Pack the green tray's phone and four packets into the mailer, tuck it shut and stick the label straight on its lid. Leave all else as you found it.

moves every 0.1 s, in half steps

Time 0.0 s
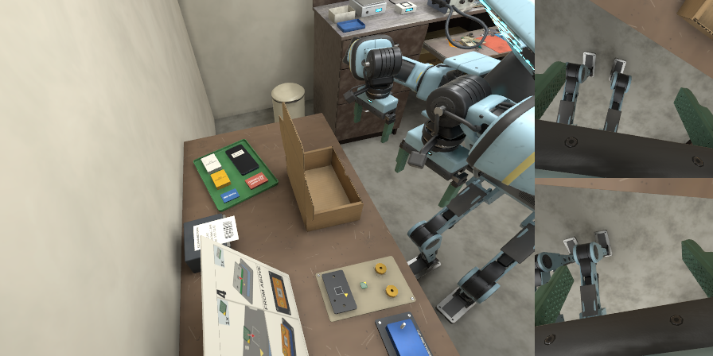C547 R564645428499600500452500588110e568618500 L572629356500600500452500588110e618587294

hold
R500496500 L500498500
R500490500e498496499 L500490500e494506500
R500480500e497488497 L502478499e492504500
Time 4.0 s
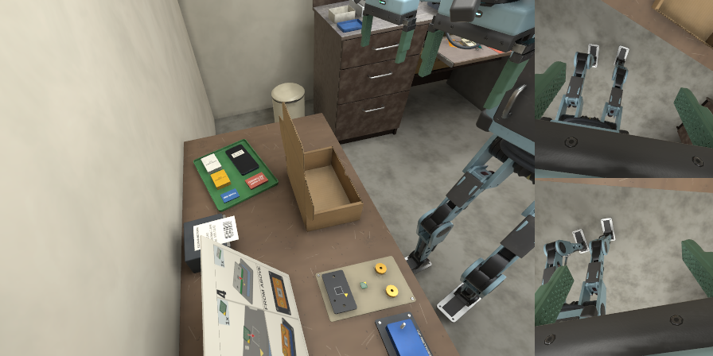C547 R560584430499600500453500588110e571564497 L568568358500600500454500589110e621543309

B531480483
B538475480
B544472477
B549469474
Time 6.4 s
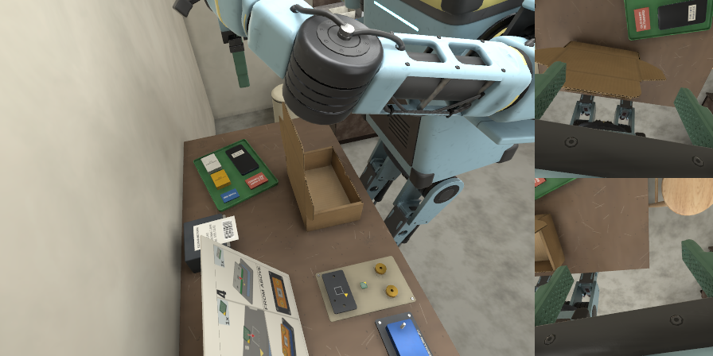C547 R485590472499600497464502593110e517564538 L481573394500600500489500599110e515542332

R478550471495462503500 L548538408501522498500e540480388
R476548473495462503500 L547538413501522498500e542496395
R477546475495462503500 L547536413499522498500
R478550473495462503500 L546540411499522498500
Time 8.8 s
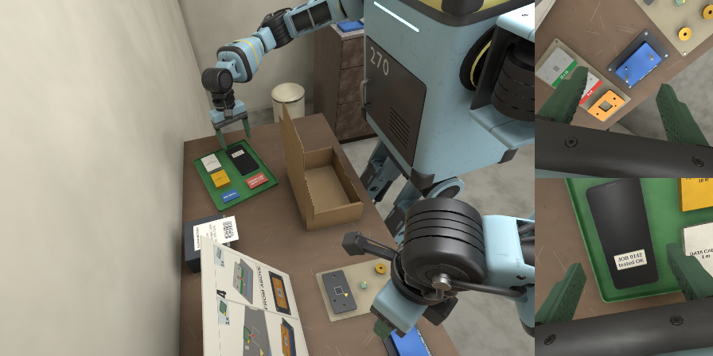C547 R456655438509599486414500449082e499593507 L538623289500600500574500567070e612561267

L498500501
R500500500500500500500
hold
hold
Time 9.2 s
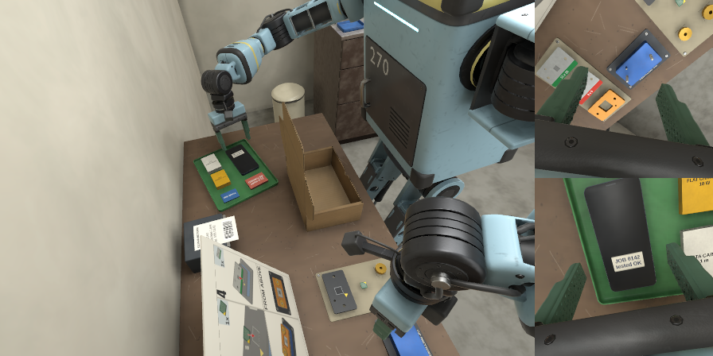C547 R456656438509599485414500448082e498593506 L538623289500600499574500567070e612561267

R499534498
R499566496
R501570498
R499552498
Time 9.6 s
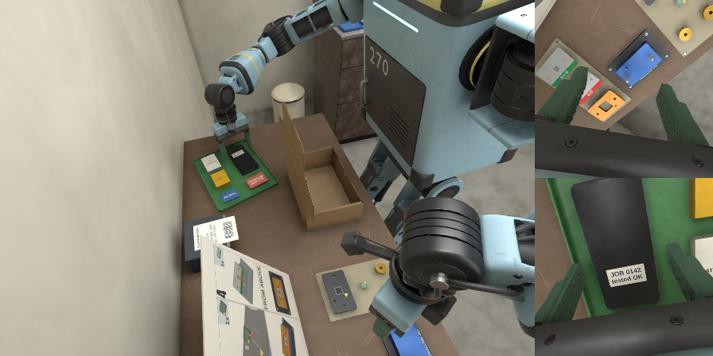C547 R455668438509598485414501448082e499598503 L538623289500600499574500567070e612561267

R500542500
R500534500
R500520500
hold
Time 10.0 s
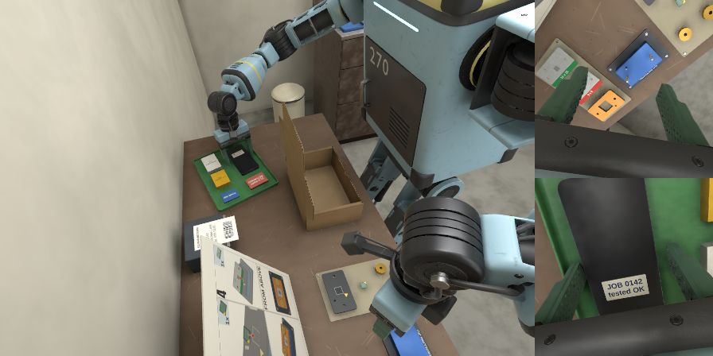C547 R455674437509599485414500448082e500601501 L538623289500600499574500567070e612561267

hold
R500502500500502500460
R500502500500502500460
R500502500500500500460
R500502500500500500460
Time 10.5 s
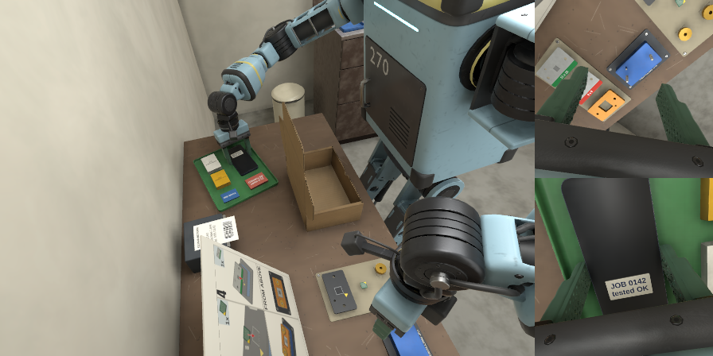C547 R455674437509599485414500449070e500601501 L538623289500600499574500567070e612561267

R500502500500500500490
R500502500500500500490
R500502500500500500490
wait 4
R501472502
R506444509499500496500
R527434532499500490500e503466543 L500498500
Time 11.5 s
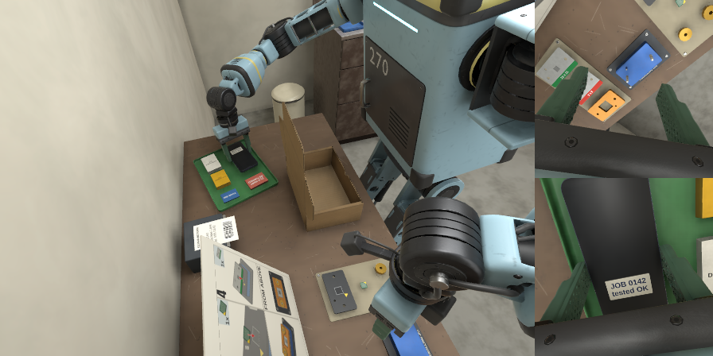C547 R456668438510598485414501449070e500599504 L538623289500600499574500567070e612561267

R557446557501500481500e517468562
R577456564500500477500e529476569
R588462559500500475500e535480567
R594466549500500477500e538480562
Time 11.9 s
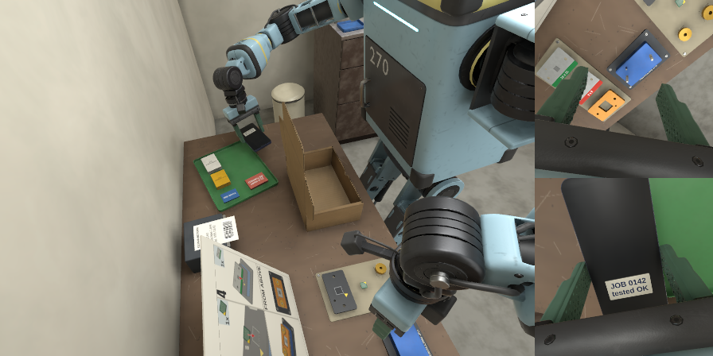C547 R471657451524596485415513449070e506593518 L538622289500600499574500567070e612561267

R600468539501500481500e538480558
R605470528500500484500
R607472519500500485500
R607474504501500487500
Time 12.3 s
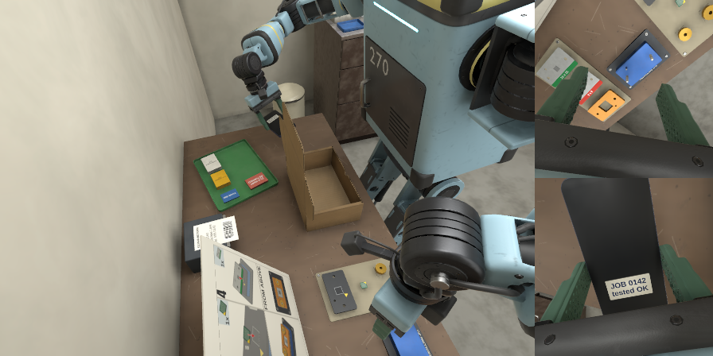C547 R494651457535593486417523449070e515589530 L538622289500600500574500567070e612561267

R605476490499502490500
R600480473500506494500
R594482456504510499500
R585486438504512501500
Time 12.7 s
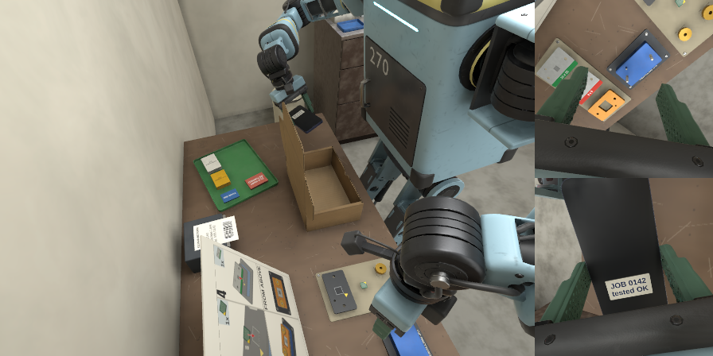C547 R515647452537592485416527453070e518589533 L538622289500600499574500567070e612561267

R570490423503514503500
R553494411502514508500e455544431
R538496405503514512500e449548410
R520500399504514514500e450550393
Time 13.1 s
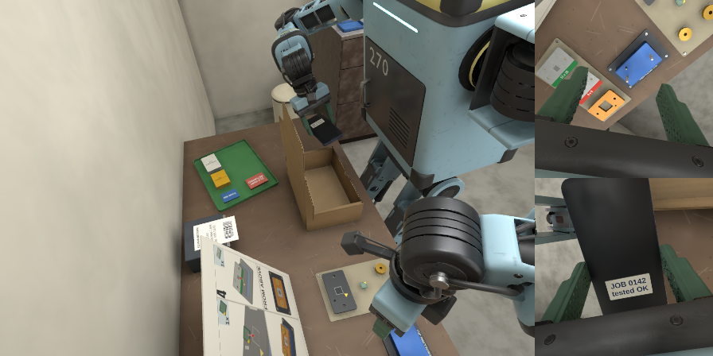C547 R528645433530594484410522464070e509599518 L538623289500600499574500567070e612561267

R509504396502514516500e457544385
R498508395501514518500
R488510395501514520500
R479518398500514523500
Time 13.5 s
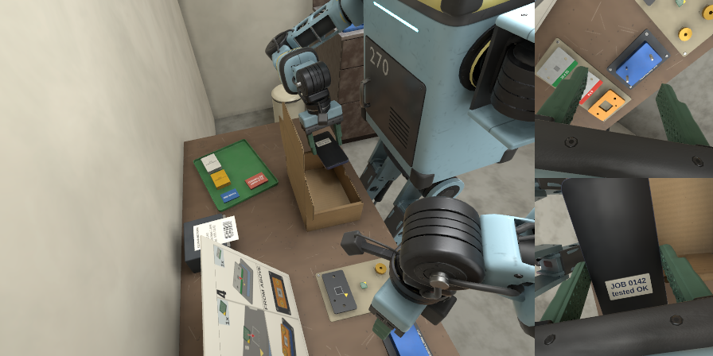C547 R528647409515598484404510474070e501608492 L538622289500600499574500567070e612561267

R475522407499512521500
R483514445499508513500
hold
R499500502
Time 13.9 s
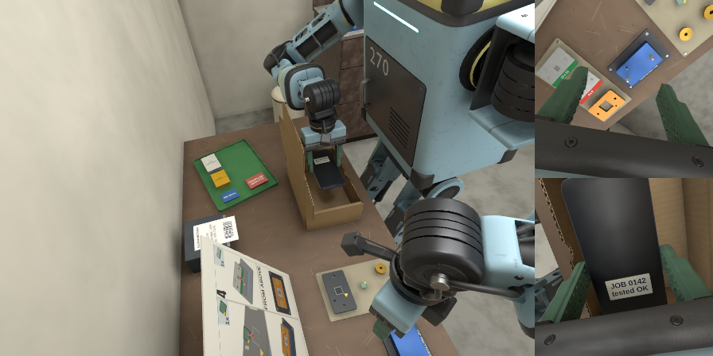C547 R524650396504599483402500480070e500610478 L538623288500600499574500567070e612561267

hold
hold
hold
R500500500
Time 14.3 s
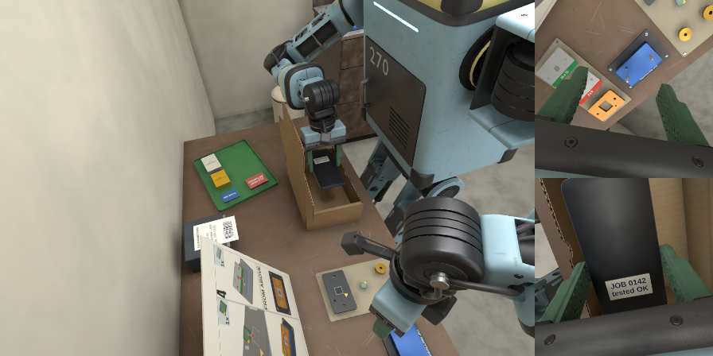C547 R524650397504598483402500480070e500610479 L538623289500600499574500567070e612561267

R502500499
hold
R500500500
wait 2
R496526499
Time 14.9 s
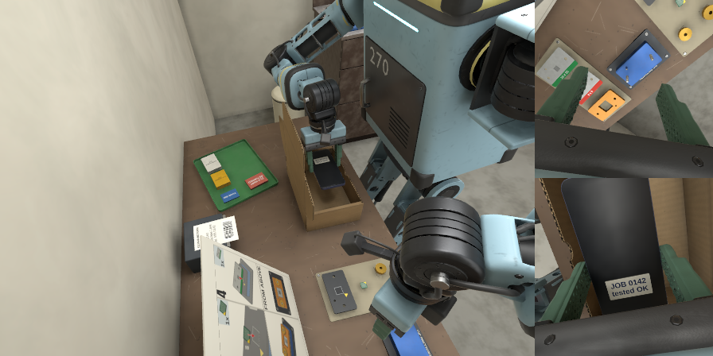C547 R524651397504598483402500480070e500610479 L538622289500600499574500567070e612561267

R491554498
R494566500
R498564499
R500560500
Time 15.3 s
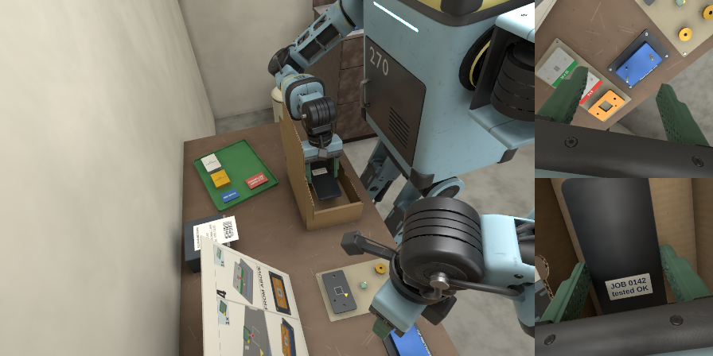C547 R523664396504599483402501480070e504615481 L538623289500600499574500567070e612561267

R500552500
R500540500
R500528500500500500510
R500514500500500500509
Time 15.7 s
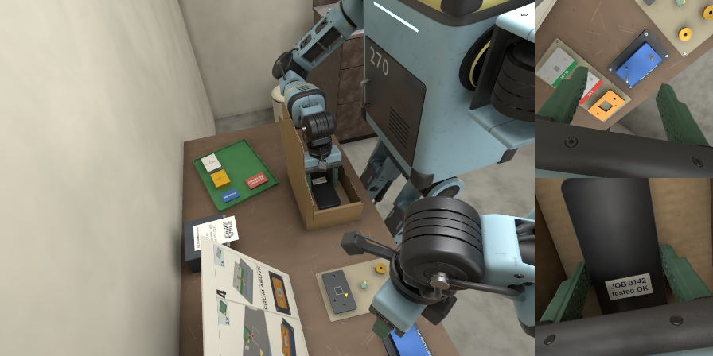C547 R523674396504599483402501480073e507618481 L538622289500600499574500567070e612561267

hold
hold
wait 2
R504456501500508500500
R507412504501516498500
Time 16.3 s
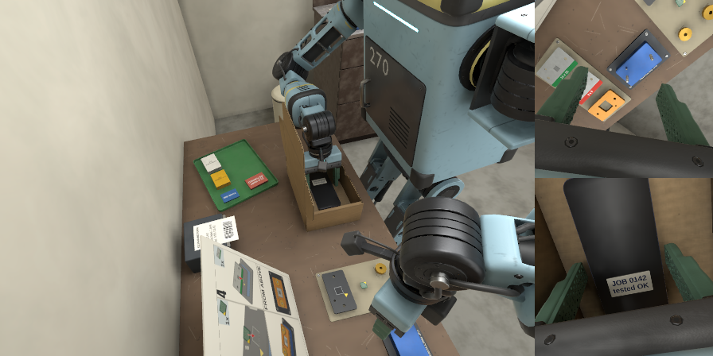C547 R523670396503599483402500483079e506617481 L538623289500600499574500567070e612561267

R510400506501526496500e479478491
R514408507502534493500
R515410508503536495500
R513410511503538495500e478472481
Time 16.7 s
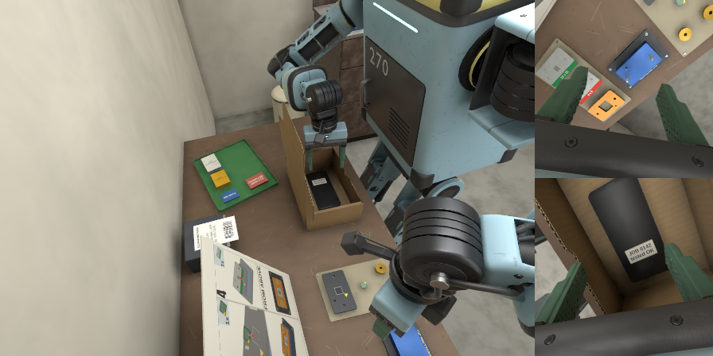C547 R526649398503599483400504506079e502614479 L538623289500600499574500567070e612561267

R510412514505538495500e459442480
R507412517505538495500e447418481
R503414520505536495500e444402486
R499414521505536495500e450390491
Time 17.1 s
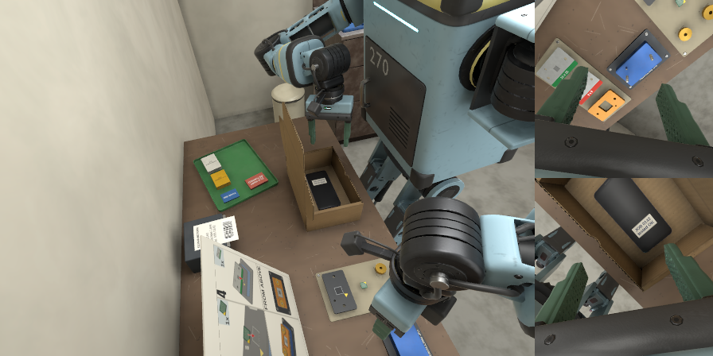C547 R528630402502599485406507534079e492597475 L538623289501600499574500567070e612561267

R496412522507538494500e460392498
R492412525507538494500e471392508
R485416529505538497500e482410517
R475420532505538497500e489414530
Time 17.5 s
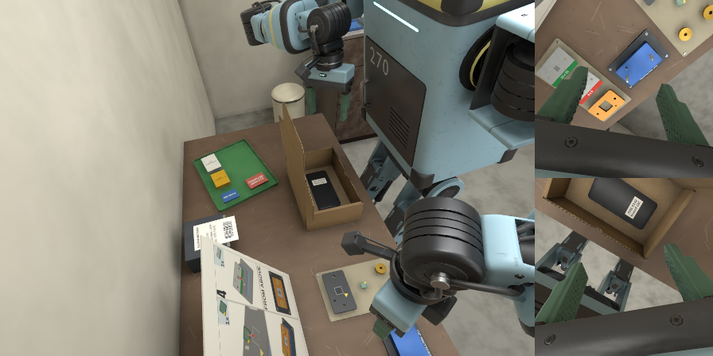C547 R526610407500599488420508560079e485575477 L538622289500600499574500567070e612561267

R466426536505538497500e496414545
R457432539506538498500e504432553
R445444542506536498500e509452558
R435460542506536498497e516450568
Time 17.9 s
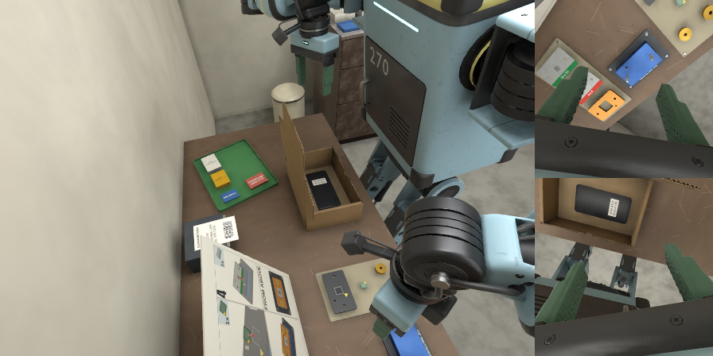C547 R517595416499600492441506581079e486559488 L538622289500600499574500567070e612561267

R427478543506538498500e518464568
R420492542506538500500
R417510539507538502500
R418520533507536502500
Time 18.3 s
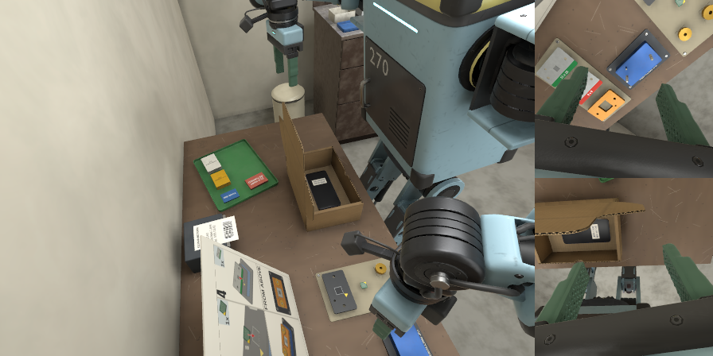C547 R500593425498600497467503594076e490556501 L538623289500600499574500567070e612561267

R419530528505536503500
R420538526505538503496
R421544523505538503500
R423548521505538505497
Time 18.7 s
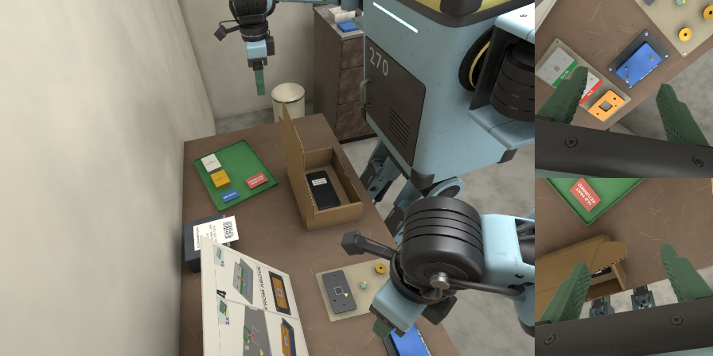C547 R482601431497600501495499600072e491560506 L538622289500600499574500567070e612561267

R426550518503536505500
R429554513503536505500
R430558511503538505500e497516488
R430558509504538507500
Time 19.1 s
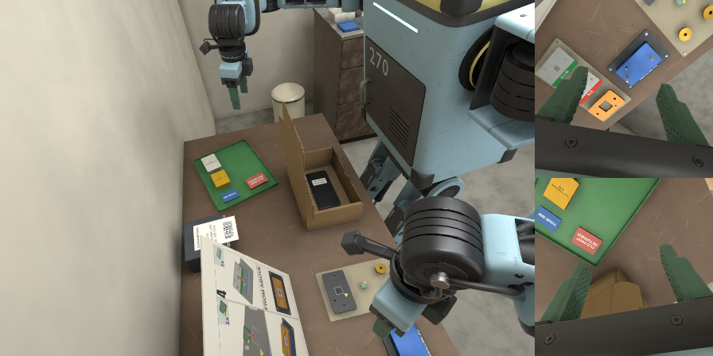C547 R466613435495600506524495597070e491565505 L538622289500600499574500567070e612561267

R431560506504536507500
R435564503503536505497
R436564501502536506500
R437566498500536508500
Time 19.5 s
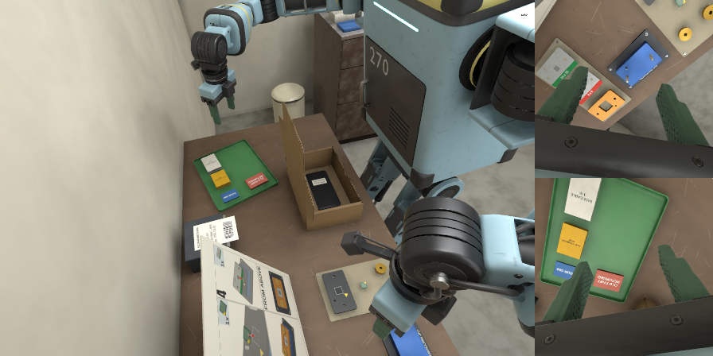C547 R451627437494599510551494586067e489570499 L538623289500600499574500567070e612561267

R439568496500538508500
R440568491500538508500
R443570488500536508500
R446572486500536508500e492528440
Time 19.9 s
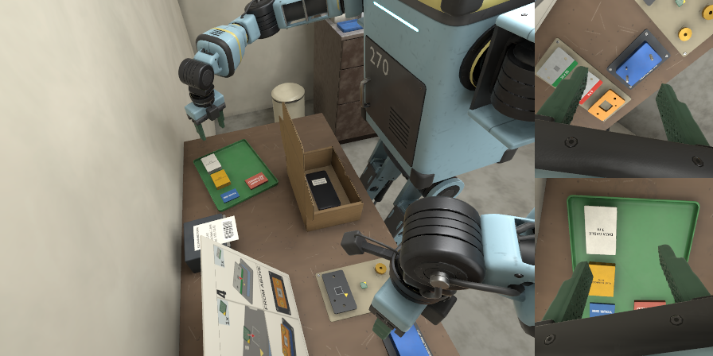C547 R437642436492599513574497567067e488578490 L538622289500600499574500567070e612561267

R450574483500536506500
R458570482500534506500
R478546487500520506500
R494514491499506504500
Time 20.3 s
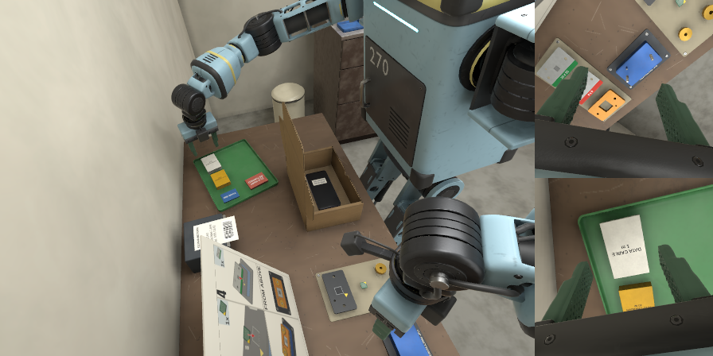C547 R429656433492598516587499549067e488584477 L538623288500600499574500567070e612561267

hold
hold
hold
hold
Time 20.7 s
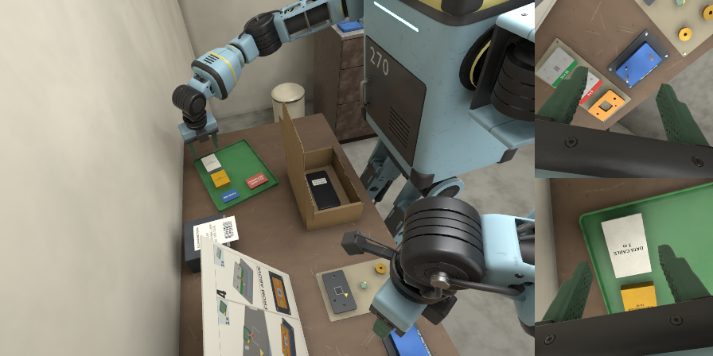C547 R429656433491598515588500548067e488584477 L538622289500600499574500567070e612561267

hold
R499498498
hold
hold
hold
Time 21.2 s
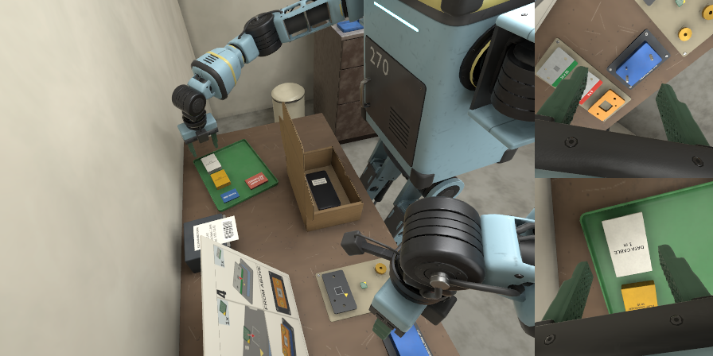C547 R429656433491598515588500548067e488584477 L538623289500600499574500567070e612561267

R500534500
R501566502
R502566501
R500546500
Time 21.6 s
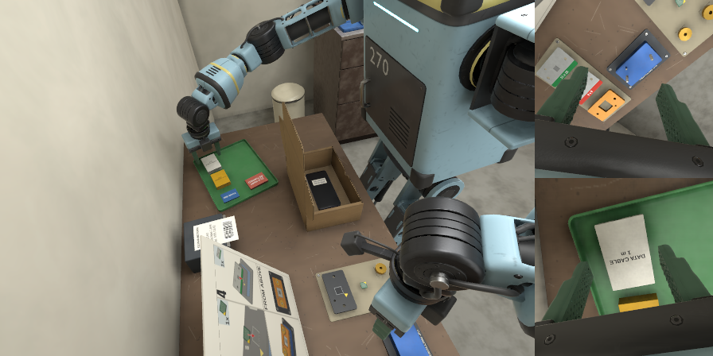C547 R429666433492598515588500548067e489590473 L538623289500600499574500567070e612561267

R500538500
R501534502
R500520500
hold
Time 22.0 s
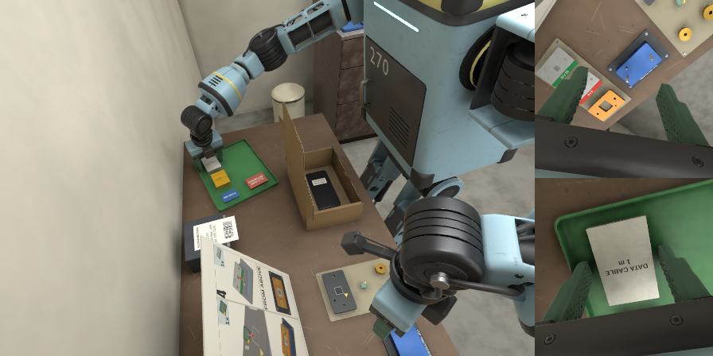C547 R429673433492598515588500548067e491593470 L538623289500600499574500567070e612561267

hold
R500500500500500500460
R500500500500500500460
R500500500500500500460
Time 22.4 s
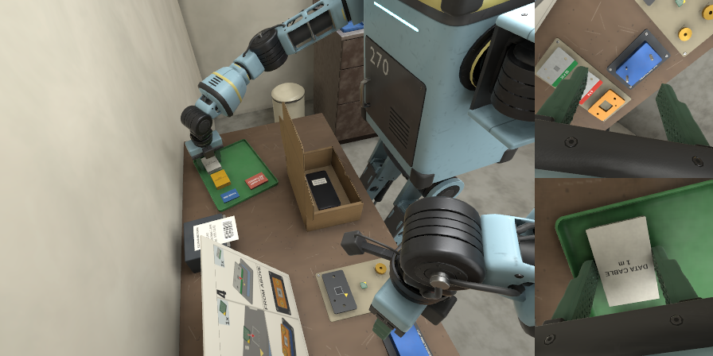C547 R429673433492598515588500548052e491593470 L538622289500600499574500567070e612561267

R500500500500500500490
R500500500500500500490
R500500500500500500490
R500500500500500500490
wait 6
R501500502
hold
hold
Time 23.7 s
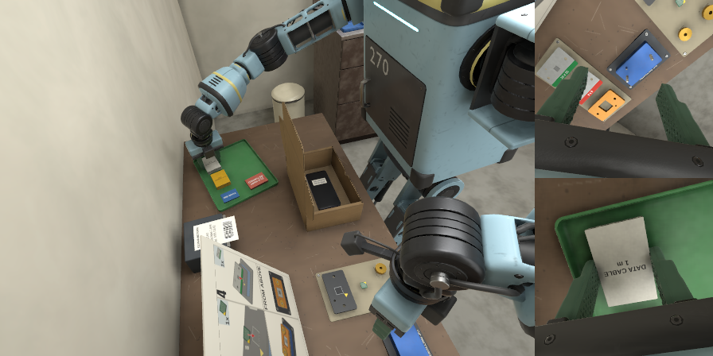C547 R429673433492598515588500548050e491593470 L538622289500600499574500567070e612561267

hold
R502472501
R510444506501496498500e488468539
R538434517504488491500e490460561
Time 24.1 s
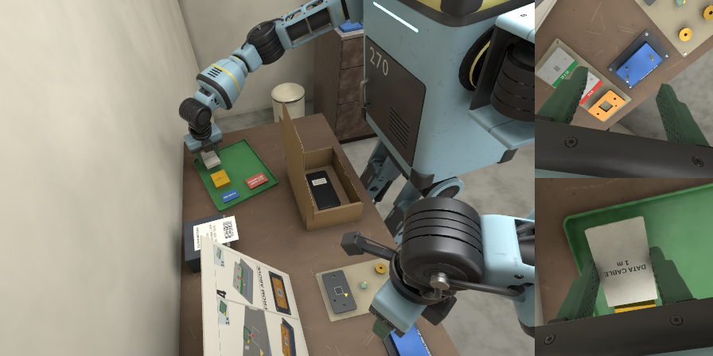C547 R431665434492598516586499551050e489590475 L538622289500600499574500567070e612561267

R570444529505478482500e498468575
R583448538507474479500e502472578
R587450539507474479500e507474573
R591452538505474480500e512478567
